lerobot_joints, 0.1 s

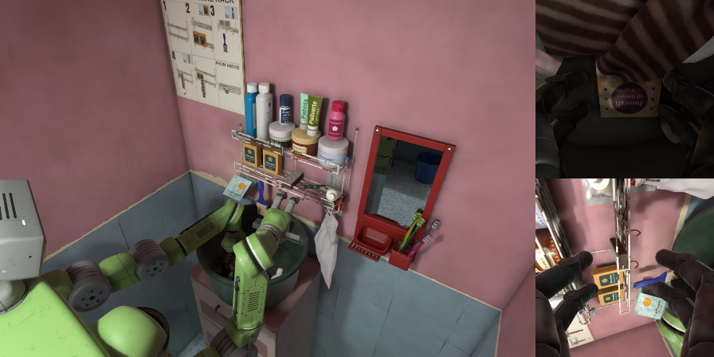R joints 24 9 61 101 69 -123 -137, 576 -302 1449, 96 5 -28, -28 5 -96, 60, tips 19 -38 147, 18 38 146, -18 38 146, -18 -37 146. L joints -25 59 10 30 137 124 136, 644 -68 1058, -1 1 -100, -90 43 1, 74, tips 18 45 147, 18 -45 147, -18 -45 147, -18 43 146. Torso joints 824. Base. Camera -88 -542 2055, 75 34 -57, 41 -91 -1
{"right_j1.pos": 24.3, "right_j2.pos": 9.5, "right_j3.pos": 61.5, "right_j4.pos": 101.2, "right_j5.pos": 68.9, "right_j6.pos": -122.7, "right_j7.pos": -137.4, "right_grip.pos": 48, "right_thumb_x.pos": 18.6, "right_thumb_y.pos": -38.2, "right_thumb_z.pos": 146.7, "right_index_x.pos": 18.4, "right_index_y.pos": 37.9, "right_index_z.pos": 146.4, "right_middle_x.pos": -18.4, "right_middle_y.pos": 37.5, "right_middle_z.pos": 146.3, "right_ring_x.pos": -18.4, "right_ring_y.pos": -37.3, "right_ring_z.pos": 146.2, "left_j1.pos": -25.1, "left_j2.pos": 59.2, "left_j3.pos": 9.9, "left_j4.pos": 30.1, "left_j5.pos": 136.9, "left_j6.pos": 123.5, "left_j7.pos": 136.4, "left_grip.pos": 58, "left_thumb_x.pos": 18.4, "left_thumb_y.pos": 44.8, "left_thumb_z.pos": 147.1, "left_index_x.pos": 18.4, "left_index_y.pos": -44.9, "left_index_z.pos": 146.8, "left_middle_x.pos": -18.4, "left_middle_y.pos": -44.9, "left_middle_z.pos": 146.8, "left_ring_x.pos": -18.4, "left_ring_y.pos": 42.9, "left_ring_z.pos": 146.4, "t1.pos": 824.0, "forward.pos": 0.0, "left.pos": 0.0, "turn_left.pos": 0.0}

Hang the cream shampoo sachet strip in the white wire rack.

{"right_j1.pos": 24.2, "right_j2.pos": 9.5, "right_j3.pos": 61.6, "right_j4.pos": 101.2, "right_j5.pos": 68.9, "right_j6.pos": -122.8, "right_j7.pos": -137.3, "right_grip.pos": 48, "right_thumb_x.pos": 18.8, "right_thumb_y.pos": -38.2, "right_thumb_z.pos": 146.8, "right_index_x.pos": 18.4, "right_index_y.pos": 38.2, "right_index_z.pos": 146.4, "right_middle_x.pos": -18.4, "right_middle_y.pos": 37.8, "right_middle_z.pos": 146.3, "right_ring_x.pos": -18.4, "right_ring_y.pos": -37.6, "right_ring_z.pos": 146.2, "left_j1.pos": -24.9, "left_j2.pos": 57.9, "left_j3.pos": 10.5, "left_j4.pos": 31.1, "left_j5.pos": 137.2, "left_j6.pos": 123.6, "left_j7.pos": 136.1, "left_grip.pos": 58, "left_thumb_x.pos": 18.4, "left_thumb_y.pos": 44.7, "left_thumb_z.pos": 147.1, "left_index_x.pos": 18.4, "left_index_y.pos": -44.6, "left_index_z.pos": 146.8, "left_middle_x.pos": -18.4, "left_middle_y.pos": -44.6, "left_middle_z.pos": 146.8, "left_ring_x.pos": -18.4, "left_ring_y.pos": 48.4, "left_ring_z.pos": 146.5, "t1.pos": 823.7, "forward.pos": 0.0, "left.pos": 0.0, "turn_left.pos": 0.0}
